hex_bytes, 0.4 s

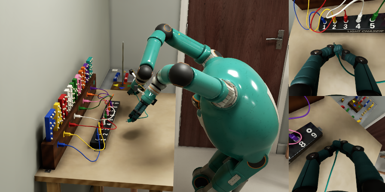R -33 790 1936, -23 71 67, 76 -30 58, 0, tips 0 -6 143, 12 -2 142, -12 14 147. L -32 787 1623, -59 78 -20, 1 25 97, 0, tips 0 9 145, 12 5 141, -12 -11 147. Base. Camera 1744, 1 39 92, 100 -3 0

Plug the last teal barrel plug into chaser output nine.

800800800800800800FFF8007FE80D8008008008007F17FE800800800800800800FFF800800800800800800800800800813796800
